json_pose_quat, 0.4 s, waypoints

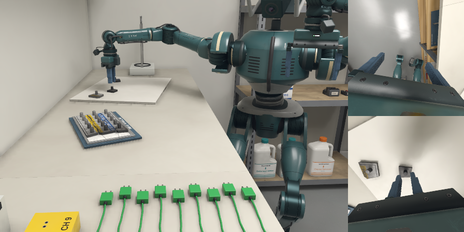R 103 -748 69, 0 0 -100, -99 -11 0, 24. L 481 129 226, 0 0 -100, 0 -100 0, 110. Base. Camera 1433 73 391, -89 -33 -31, -35 94 0
{"right": {"position": [0.103, -0.748, 0.069], "rotation": [0.001, 0.744, -0.668, -0.001], "gripper": 0.024}, "left": {"position": [0.481, 0.129, 0.226], "rotation": [0.000, 1.000, 0.000, 0.000], "gripper": 0.110}, "base": [0.000, 0.000, 0.000]}

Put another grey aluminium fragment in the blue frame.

{"right": {"position": [0.104, -0.748, 0.036], "rotation": [0.002, 0.744, -0.668, -0.001]}}
